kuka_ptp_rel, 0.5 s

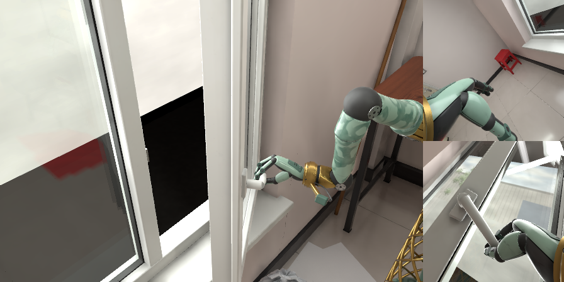R joints 126 16 -16 130 40 93 27, 380 -438 862, 55 -62 -56, 4 -65 76, 0, tips 13 34 104, 17 40 104, 4 37 100. L joints 146 11 76 105 105 76 -90, 362 -15 974, 0 0 -100, -100 0 0, 81, tips 13 10 103, 18 -89 104, 3 -89 105. Torso joints 553. Camera 976 -16 1474, -59 -58 -56, -68 73 -3

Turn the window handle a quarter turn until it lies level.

R: PTP_REL {A1 10.29, A2 -9.52, A3 -10.34, A4 7.19, A5 -7.87, A6 -8.12, A7 -13.83}
R: GRIP(0.2)
L: PTP_REL {A1 -0.26, A2 0.88, A3 -0.36, A4 0.48, A5 -0.31, A6 -0.29, A7 -0.20}
